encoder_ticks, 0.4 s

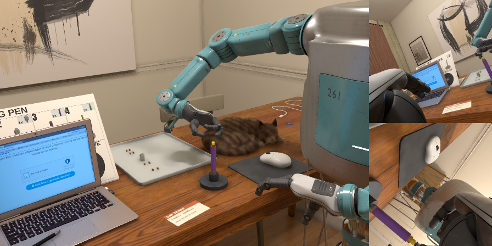R joints 71 77 -103 78 -22 97 -40, 316 -350 152, 26 94 -23, -96 25 -9, 19, tips 18 24 111, 17 72 115, 6 43 81. L joints 26 52 -66 125 -2 -8 60, 342 27 113, 12 -66 -74, -61 54 -58, 96, tips 15 12 123, 21 -106 124, 4 -106 125. Torso joints 296. Base. Camera 823 566 535, -40 -86 -31, -90 43 -4
2859,2929,874,2940,1795,3152,1596,19,18,24,111,17,72,115,6,43,81,2342,2644,1294,3465,2025,1956,2725,96,15,12,123,21,-106,124,4,-106,125,296,0,0,2048

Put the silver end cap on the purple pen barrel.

2859,2929,874,2940,1795,3152,1597,96,16,-11,123,24,105,124,6,101,125,2342,2644,1294,3465,2025,1956,2725,96,15,12,123,21,-106,124,4,-106,125,296,0,0,2048
